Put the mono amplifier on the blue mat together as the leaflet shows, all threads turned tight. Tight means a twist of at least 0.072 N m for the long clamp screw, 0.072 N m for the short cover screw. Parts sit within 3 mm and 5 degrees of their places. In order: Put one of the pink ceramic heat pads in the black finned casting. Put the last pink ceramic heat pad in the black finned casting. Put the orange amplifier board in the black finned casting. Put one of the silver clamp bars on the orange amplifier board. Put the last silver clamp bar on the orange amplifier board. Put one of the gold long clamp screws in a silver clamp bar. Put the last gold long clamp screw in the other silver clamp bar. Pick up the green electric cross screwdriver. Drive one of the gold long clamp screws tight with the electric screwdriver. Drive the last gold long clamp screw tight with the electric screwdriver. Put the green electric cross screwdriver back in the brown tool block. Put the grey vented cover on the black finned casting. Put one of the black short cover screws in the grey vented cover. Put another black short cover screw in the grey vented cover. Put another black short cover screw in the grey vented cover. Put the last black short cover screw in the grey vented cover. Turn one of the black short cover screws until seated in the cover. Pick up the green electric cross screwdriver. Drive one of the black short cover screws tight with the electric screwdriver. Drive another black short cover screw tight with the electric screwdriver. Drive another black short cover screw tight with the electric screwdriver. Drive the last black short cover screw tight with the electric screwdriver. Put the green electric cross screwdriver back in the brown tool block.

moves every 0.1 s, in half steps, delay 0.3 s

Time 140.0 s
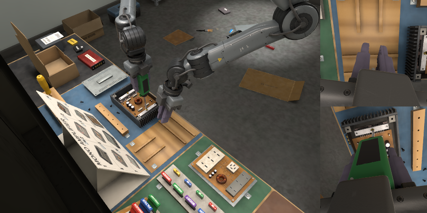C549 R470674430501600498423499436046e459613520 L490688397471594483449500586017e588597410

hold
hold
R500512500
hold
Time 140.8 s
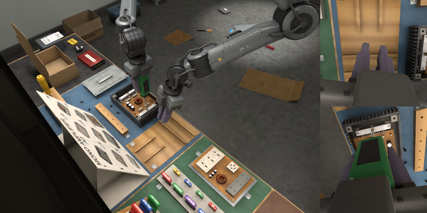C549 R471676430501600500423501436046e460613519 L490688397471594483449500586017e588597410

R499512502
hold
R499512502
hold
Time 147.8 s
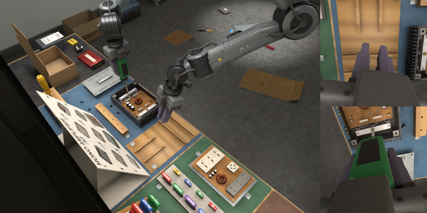C549 R447676457501600499423500436046e465610544 L490688397471594483449500586017e588597410

hold
hold
hold
hold
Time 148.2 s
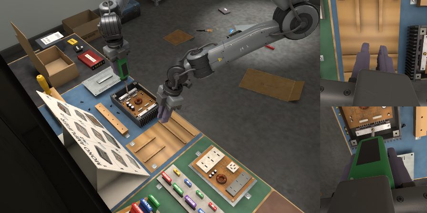C549 R447676457501600499423500436046e465610544 L490688397471594483449500586017e588597410

hold
R502508501
hold
R502508501
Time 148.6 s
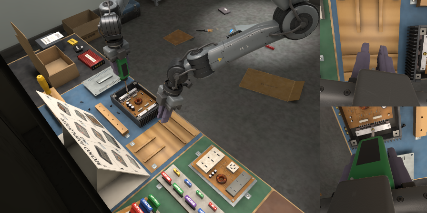C549 R447676457501600499423500436046e465610544 L490688397471594483449500586017e588597410

hold
hold
hold
R502508501
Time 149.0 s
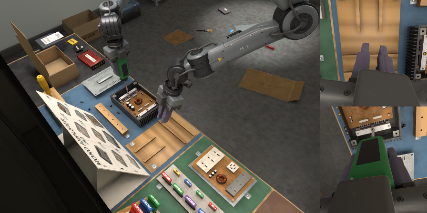C549 R447676457501600499423500436046e465610544 L490688397471594483449500586017e588597410

hold
hold
R502510501
hold
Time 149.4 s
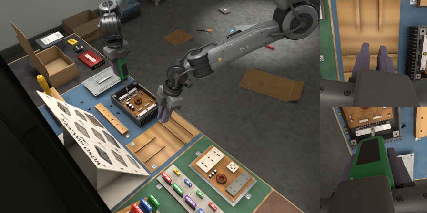C549 R446676457501600499424500435046e465610544 L490688397471594483449500586017e588597410

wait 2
R502504501500502500500
R502500501500496500500
R502498501498492499500
R500498500499488497500
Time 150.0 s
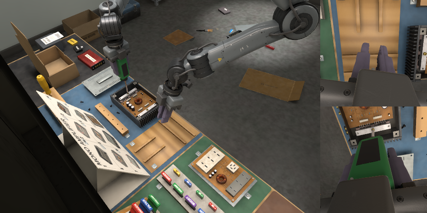C549 R446676457501600499424500435046e465610544 L490688397471594483449500586017e588597410

R500492500501492498500
R503486499
R500482500
R501480498
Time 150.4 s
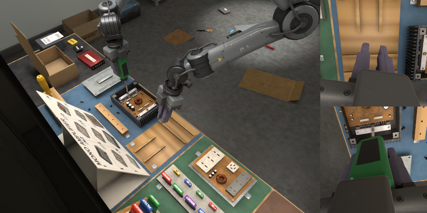C549 R446676458501600498429500430046e466610544 L490688397471594483449500586017e588597410

R500486500
hold
hold
hold
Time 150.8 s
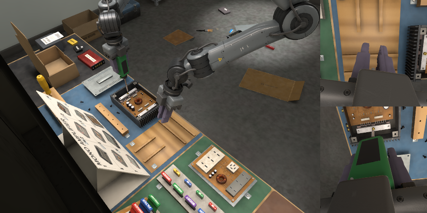C549 R447673458501600499429500430046e468610543 L490688397471594483449500586017e588597410

R498484499
R493470496
R462472486
R425480474500502500500
R400486466
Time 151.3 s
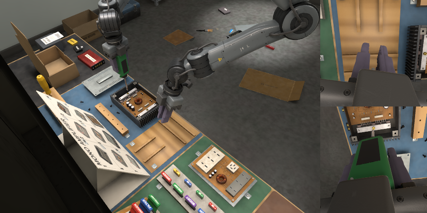C549 R446671458501600499429500430046e470610543 L490688397471594483449500586017e588597410

R392492464499504502500
R388494462
R385492463500504500500
R386490461500504500500
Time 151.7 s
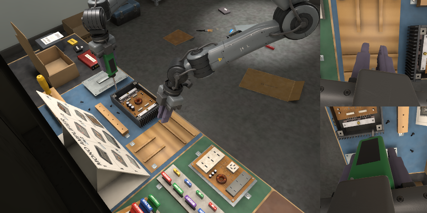C549 R429667452502600499428501431046e471612527 L490688397471594483449500586017e588597410

R388492462
R387492464501504503500
R387492464
R393492465499502502500
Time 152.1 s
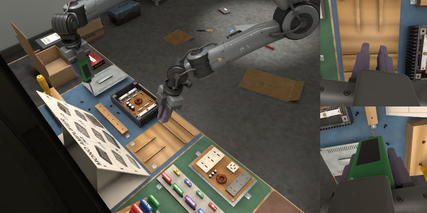C549 R408666444502600499426501433046e462613514 L490688397471594482449500586017e588597410

R405492469499502502500
R432494478
R459494486500502500500
R482498495
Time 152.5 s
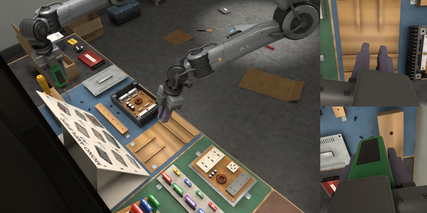C549 R383665436501600499425500434046e443610501 L490688397471594483449500586017e588597410

hold
hold
hold
R500510500499500502500
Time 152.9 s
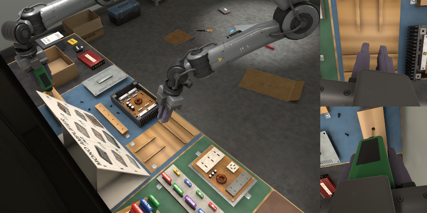C549 R373664433501600499424500435046e434606497 L490688397471594483449500586017e588597410

R502524501
R502538504
R499548502
R498552499
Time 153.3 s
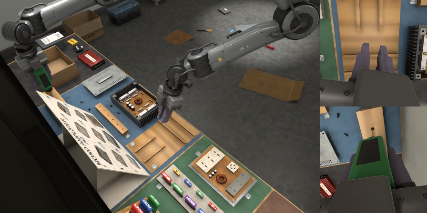C549 R373665433501600499424500435046e434606497 L490688397471594483449500586017e588597410

R501552498
R500544500
R500530500
R500514500
